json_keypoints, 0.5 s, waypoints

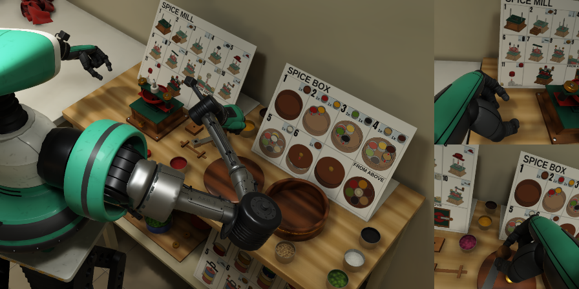R 469 -268 179, 20 27 -94, 79 -61 0, 9, tips 18 31 124, 15 65 125, 6 45 63, -10 44 55, -22 42 51. L 624 213 126, -7 -67 -74, -99 12 -1, 21, tips 15 -22 124, 15 -72 125, 6 -43 74, -10 -40 66, -22 -39 60. Base. Camera -532 -638 1231, 64 25 -72, 36 -93 0
{"right": {"points": [445.3, -299.7, 291.9, 457.6, -259.1, 178.8, 480.7, -276.7, 178.7], "thumb": [17.6, 30.6, 123.6], "index": [15.0, 64.6, 124.8], "middle": [6.4, 44.7, 62.6], "ring": [-10.3, 43.7, 55.3], "little": [-22.4, 42.2, 50.8]}, "left": {"points": [632.7, 293.3, 215.0, 603.4, 215.9, 125.7, 644.4, 211.0, 126.0], "thumb": [15.1, -21.6, 124.0], "index": [15.1, -72.4, 125.4], "middle": [6.4, -43.4, 74.0], "ring": [-10.0, -39.9, 65.7], "little": [-21.7, -38.8, 59.7]}, "base": [0.0, 0.0, 0.000]}

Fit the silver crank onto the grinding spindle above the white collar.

{"right": {"points": [463.8, -187.2, 309.4, 483.4, -150.4, 196.4, 497.9, -164.2, 196.2], "thumb": [18.6, 59.6, 111.7], "index": [21.1, 34.5, 111.8], "middle": [6.3, 44.7, 62.8], "ring": [-10.5, 43.9, 55.0], "little": [-22.0, 42.1, 51.1]}, "left": {"points": [632.9, 293.8, 214.6, 603.5, 216.3, 125.3, 644.8, 211.4, 125.7], "thumb": [15.3, -22.0, 124.0], "index": [15.0, -71.7, 125.3], "middle": [6.4, -43.6, 73.5], "ring": [-10.1, -39.9, 65.9], "little": [-21.5, -38.8, 59.8]}, "base": [-0.1, 0.0, 0.000]}
